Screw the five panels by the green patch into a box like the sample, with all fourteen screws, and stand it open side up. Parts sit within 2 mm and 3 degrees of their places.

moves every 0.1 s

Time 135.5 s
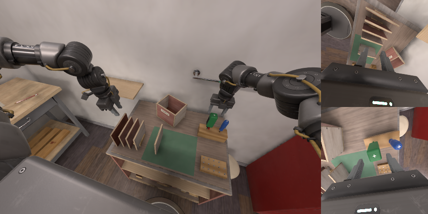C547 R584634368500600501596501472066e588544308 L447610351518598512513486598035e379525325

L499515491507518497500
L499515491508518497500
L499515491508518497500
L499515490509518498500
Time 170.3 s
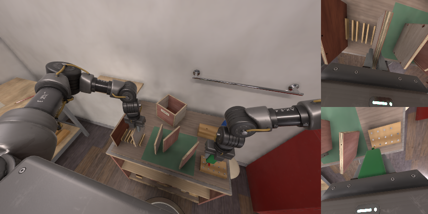C547 R564649307500600500596501471042e614546296 L464655352500600500596500471011e411557346

hold
L500499500
hold
hold
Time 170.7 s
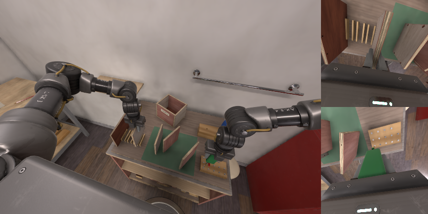C547 R564649307500600500596500471042e615546296 L464655352500600500596500471011e411557346

R500500499 L501494497501499498500
R499502499 L503487493501497495500
R499505498 L506476487502495490500
R499507497 L508468481503493486500
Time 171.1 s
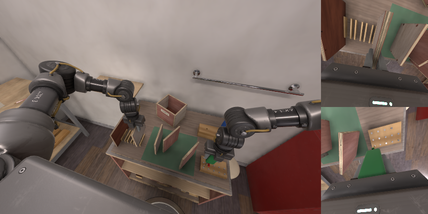C547 R564651306500600500596500471042e614547296 L466650350507600501596494474011e406555344

R499507497 L511465479504492483500
R499506499 L514466479504491483500e466490485
L517470481504491483500
L520473484504491482500
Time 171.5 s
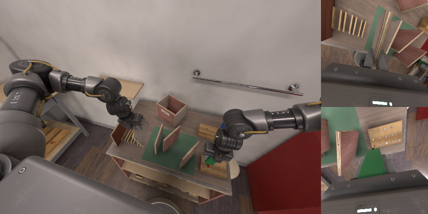C547 R564652307500600501596500471042e614549297 L471637342529595510595472485011e393552339

R501502500 L522478485504491482500
R501498500 L522481486503491482500
R501488499 L523485486504491482500
R500475500 L525487488504491482500
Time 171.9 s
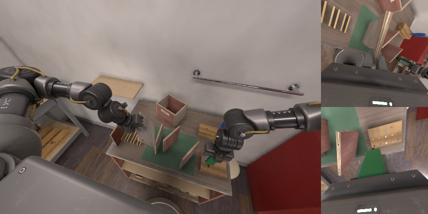C547 R564651306500600500596500471042e614548296 L480629336550584520586450494011e385555333

R501460501 L526491488504491482500
R502450502 L528493489504491482500
R504444505e505453489 L528497490504491482500
R506441508e505450486 L529499491505491482500e496553481
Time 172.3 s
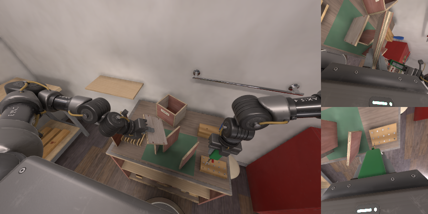C547 R565633307500600501596501471042e616533293 L491626332566568532572430502011e383568330

R509443511e506454483 L528503492505492482500e498563473
R511446514e505460482 L528504493504492483500
R515450517e506465481 L527508494504492483500
R518453521e505470482 L528510495505491483500
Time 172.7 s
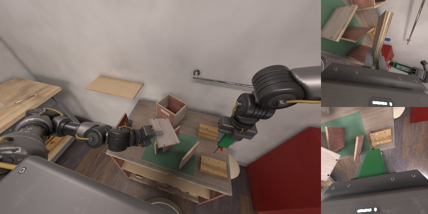C547 R570611313500600500596500471042e619516286 L503627329576550543553415505011e385595318

R518462521e503477486 L528514496505490483500
R515472517e501484490 L529516497505490482500
R509485510e500491495 L529519497505490482500
R504494505 L529522496505490482500
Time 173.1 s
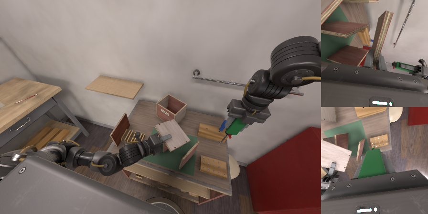C547 R575599320499600500596501471042e620509282 L514634328578528555530405506011e396621298

R501498502 L528523496506490482500
L527524496506491483500
L523522496505493485500
L517518497503494488500
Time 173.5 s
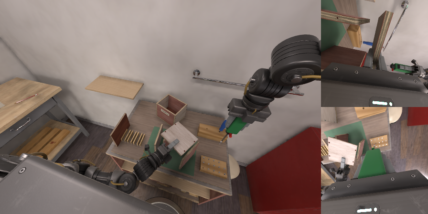C547 R576599320500600500596500471042e620509282 L524643327575506566507400501011e411635283

L510511498502496493500
L505505499
L501501500500500499500
hold
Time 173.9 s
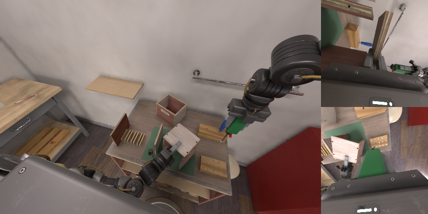C547 R576599320500600500596500471042e620509282 L527647326572500569500400500011e415637280

hold
hold
hold
hold
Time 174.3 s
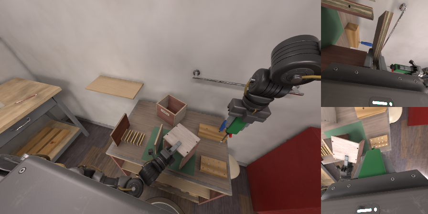C547 R576599320500600500596500471042e620509282 L527647326573500569500400500011e415637280

hold
R500499499
hold
hold
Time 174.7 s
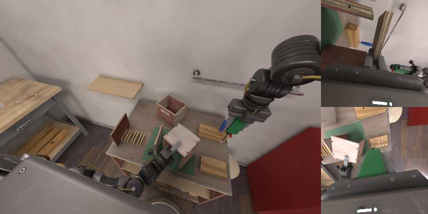C547 R576599320500600500596500471042e620509282 L527647326573500569500400500011e415637280

R499498499 L500500499501500500500
R499498499 L500502498
L499504498501501499500
L499506498
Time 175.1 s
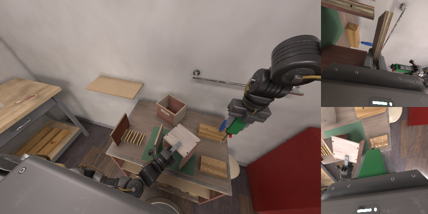C547 R576599320500600500596500471042e620509282 L527647326573499569500400500011e415637279

L499508499
L500509499
L500507499
L500505500
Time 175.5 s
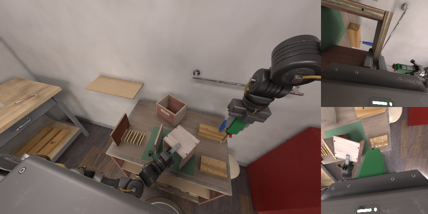C547 R576599320500600500596500471042e620509281 L527651326573499568499400499011e416637279

L500503500
hold
hold
hold
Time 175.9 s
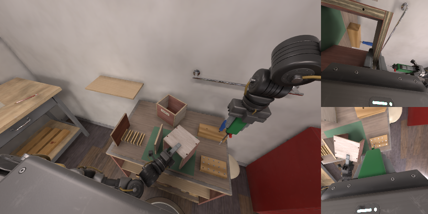C547 R576599320500600501596500471042e620509282 L527651326573499568499400499011e416638279

L500502500
L500501500
L500500500
L500499500
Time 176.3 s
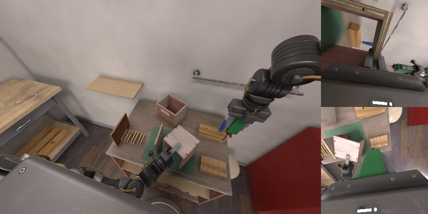C547 R576599320500600500596500471042e620509282 L527651326573499568499400499011e416638279

hold
L500499500501501500500
hold
hold
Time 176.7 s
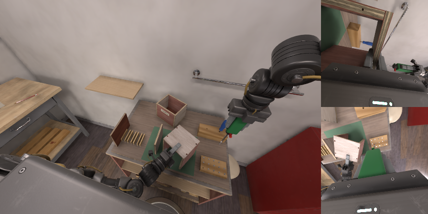C547 R576599320500600500596500471042e620509282 L527651326574499568500400499011e415637279

L500501500500500500500
L500502500
L500503500
hold
